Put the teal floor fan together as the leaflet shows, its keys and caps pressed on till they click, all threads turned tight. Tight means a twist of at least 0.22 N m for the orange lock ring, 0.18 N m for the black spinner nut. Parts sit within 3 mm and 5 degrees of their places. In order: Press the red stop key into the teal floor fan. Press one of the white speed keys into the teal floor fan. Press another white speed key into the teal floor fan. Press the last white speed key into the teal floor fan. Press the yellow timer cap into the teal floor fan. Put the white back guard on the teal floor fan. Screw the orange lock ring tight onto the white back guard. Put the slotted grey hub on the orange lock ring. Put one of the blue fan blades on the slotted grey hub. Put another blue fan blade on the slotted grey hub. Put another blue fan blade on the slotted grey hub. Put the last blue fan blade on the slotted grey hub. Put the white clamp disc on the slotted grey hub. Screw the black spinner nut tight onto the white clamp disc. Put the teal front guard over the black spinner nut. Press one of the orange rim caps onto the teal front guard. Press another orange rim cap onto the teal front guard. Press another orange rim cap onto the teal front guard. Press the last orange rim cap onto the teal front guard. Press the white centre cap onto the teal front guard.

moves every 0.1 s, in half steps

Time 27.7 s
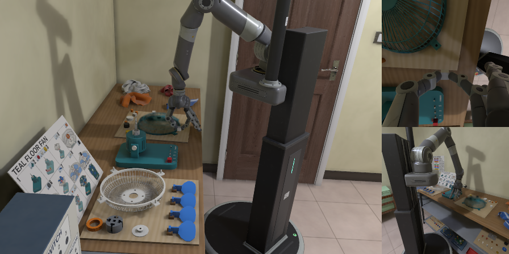C525 R495680634505600500600495498014t500479675i530599675m500516677r470603673e517521603

R483496383
R483496383499498499500
R483496383
R483496383499498501500
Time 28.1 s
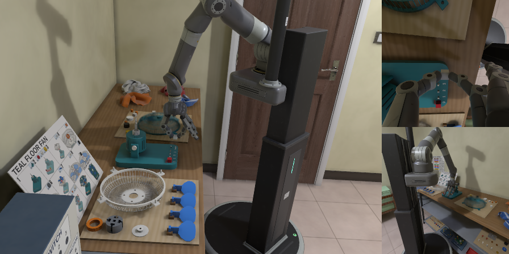C525 R491679608506600500600494499014t500479675i530599675m500516677r470603673e526522582

R484498386
R486498399500498500500
R488496417
R492498440
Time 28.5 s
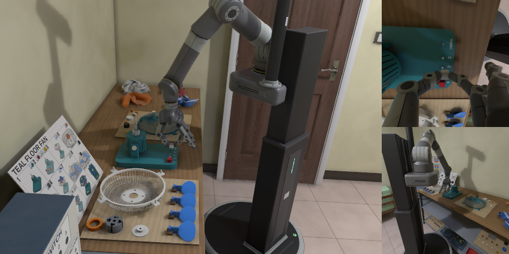C525 R488678585505600500600495500014t500479675i530599675m500516677r470603673e535526568

R492498461
R496498480
R500500494
hold
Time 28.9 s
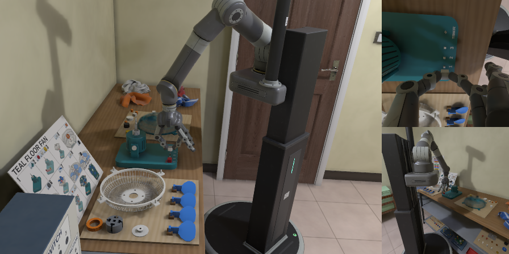C525 R487678579505600500600495500014t500479675i530599675m500516677r470603673e537527565

hold
R499518501499500501500
R500536503
R500536503
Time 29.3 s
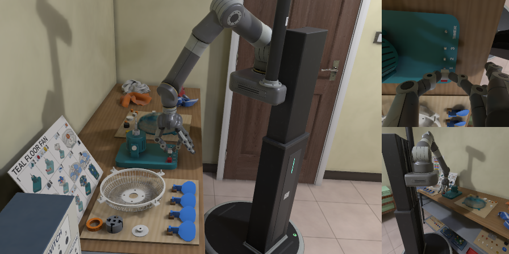C525 R487682580505600499600495500014t500479675i530599675m500516677r470603673e535530566

R500526500
R501518501
R500514500
R500512500
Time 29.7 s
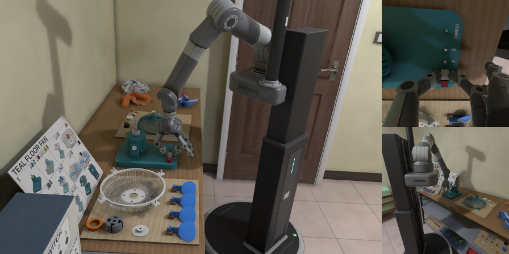C525 R487687580505600499600495500014t500479675i530599675m500516677r470603673e532533566

R500512500
R500512500
R500510500
R500508500
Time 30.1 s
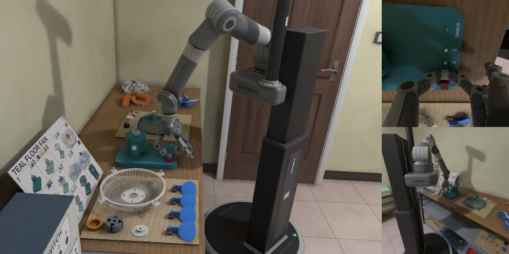C525 R487689579505600499600495500014t500479675i530599675m500516677r470603673e531534565

R500512500
hold
hold
hold
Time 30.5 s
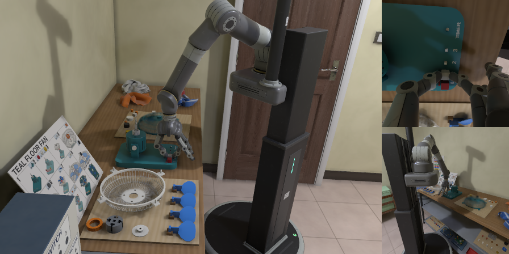C525 R487689579504600499600496500014t500480674i530599675m500517677r470603673e531535565

Rt500506498m500488496r500502499
R501506501t500500501m500499500r500501500
R501490501t500498500m500501500
R499470507t500497500m500502500
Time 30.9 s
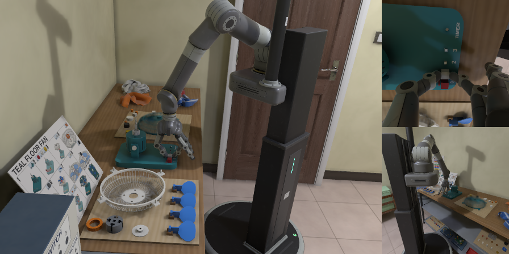C525 R487689579504600499600496500017t500478675i530599675m500519678r470604673e532534566

R493454532t500497499m500503499r500499501
R486452560t500492500i500507496m500509500r500506496
R478464590499498499500t500487501i500514491m500514501r500513491
R474478611i500519487r500511492
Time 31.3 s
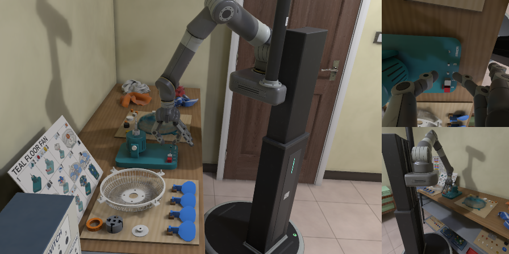C525 R484679592504600499600496501032t500472675i530605672m500527677r470609670e530526573

R473486621501498499500t500492501i500517487r500510492
R470488621i500512491m500503500r500510492
R470490621500498500500i500507494m500502500r500509493
R471490622500496500500i500504497
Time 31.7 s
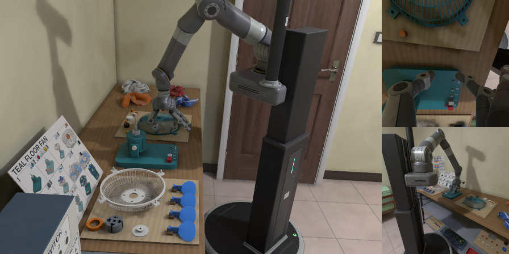C525 R478677619505600499600495502046t500464676i530623659m500534678r470623659e520525589

R471492622r500502498
R471494622t500499500i500501499
R471496622500498500500r500502498
R472496622r500503497
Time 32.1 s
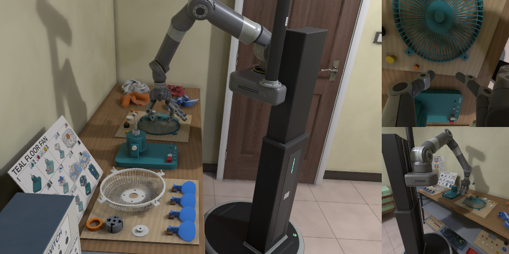C525 R471675646505600499600495505048t500464676i530622659m500534678r470622659e512528606

R471498622501498501500i500504497
R471500619501498501500
R471500619501498501500i500503497
R471500622501498501500
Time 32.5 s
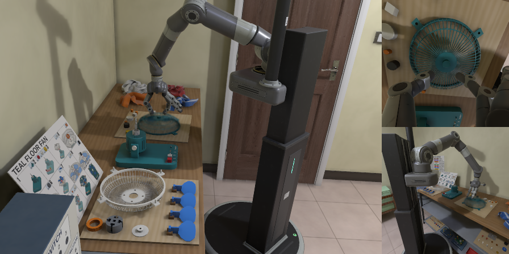C525 R464675676505600500600495507048t500463676i530625657m500534678r470622659e506534622

R471504622501498501500
R471510622500496500500
R471518619
R473524615500498503500
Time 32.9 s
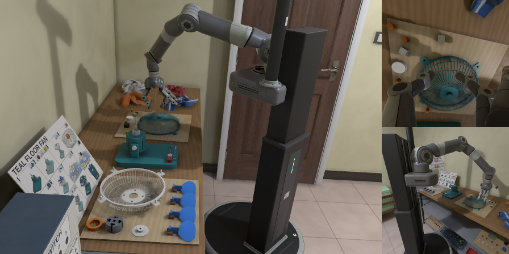C525 R457678703506600500599494509048t500463676i530625657m500534678r470622659e503546641

R476528599
R481528582
R485524559501498501500
R489516539
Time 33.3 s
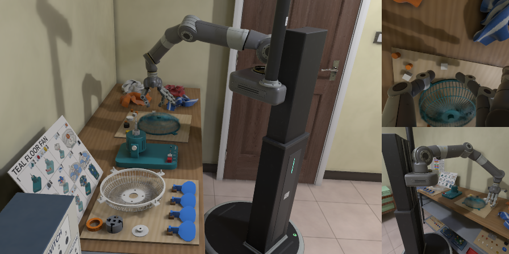C525 R454684720506600500599494510048t500463676i530625657m500534678r470622659e503560656

R494508516
R499502504
hold
hold
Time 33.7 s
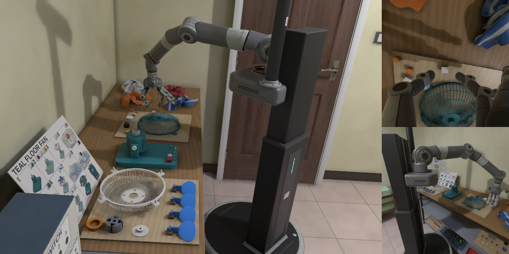C525 R453684722506600500599494510048t500463676i530625657m500534678r470622659e504562658

R501518496500498503500t500504500m500496500r500502498
R503536494t500512500m500488500
R503542497500498500500t500512500m500488500
R500532500t500512500m500488500r500503497
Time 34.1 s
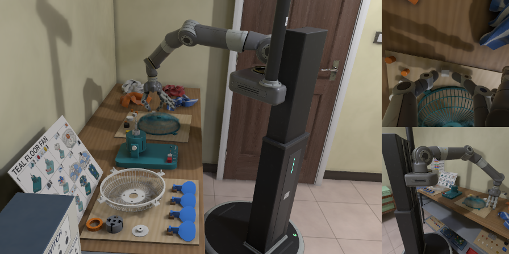C525 R453691721505600500599495512027t500473676i530625657m500524678r470621660e503566659

R501522499t500502500m500498500
R500514500t500505499i500497502m500492498r500502498
Rt500503500i500500501m500496500r500504496
R501502501t500505500m500496500
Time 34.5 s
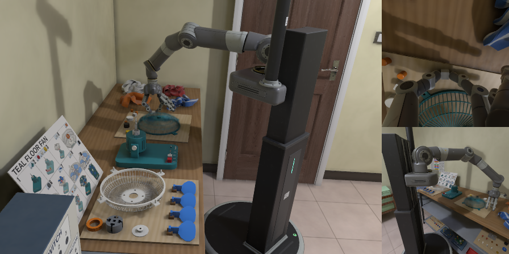C525 R453694721505600500599495512018t500478676i530623658m500518678r470620661e503569659

Rt500502499m500498499r500504496
Rt500507497i500496504m500488495r500501499
Rt500512495i500493506m500480491r500497502
Rt500514495i500493506m500479491r500494504
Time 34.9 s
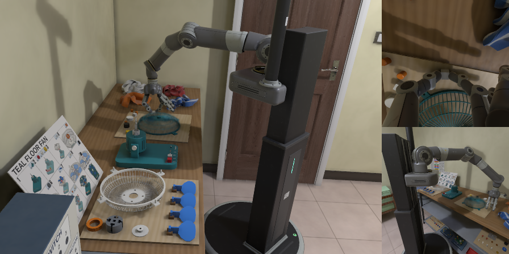C525 R454694721505600500599495512015t500479675i530620661m500517677r470615665e503568659

Rt500514495i500492506m500479491r500494504
Ri500492506r500497502
Ri500492506r500499500
Ri500492505
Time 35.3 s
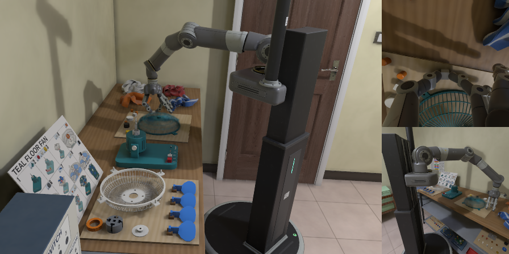C525 R454694721505600500599495512014t500479675i530611668m500517677r470604673e503568659

R500498500i500492505
R500486500i500492505
R501472499i500492504r500505497
R504452490
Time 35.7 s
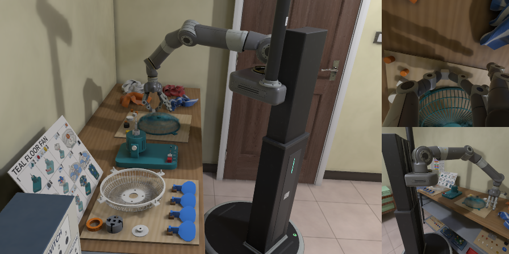C525 R454690720505600500599495512014t500479675i530600674m500517677r470604673e503566659

R506438476
R514434443500502500500i500496502
R525440409
R528456388500502497500
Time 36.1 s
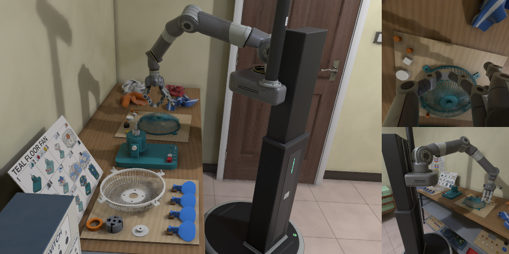C525 R458676705504600501599496511014t500479675i530596676m500517677r470607671e504548647

R529472384500504497500
R529486381
R530492379499502499500
R531496378499504499500
